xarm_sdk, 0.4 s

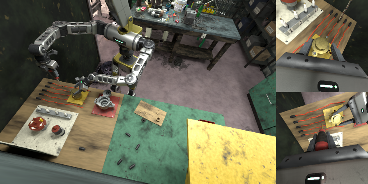R 560 -249 271, 0 0 -100, -30 96 0, 29. L 528 -154 110, 53 -58 -62, -73 -68 0, 62. Base. Camera 835 490 996, -52 -19 -83, -47 88 9
right.set_servo_cartesian([560.0, -248.9, 270.7, 179.8, 0.0, -162.8])
right.set_gripper_position(224)
left.set_servo_cartesian([527.7, -154.2, 110.3, 179.7, -51.9, -46.9])
left.set_gripper_position(481)
base.move(0.0, 0.0, 0.0)

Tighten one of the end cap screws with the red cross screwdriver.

right.set_servo_cartesian([559.7, -248.0, 270.9, 179.8, 0.0, -162.8])
right.set_gripper_position(1)
left.set_servo_cartesian([496.2, -119.0, 152.8, 179.7, -51.9, -46.9])
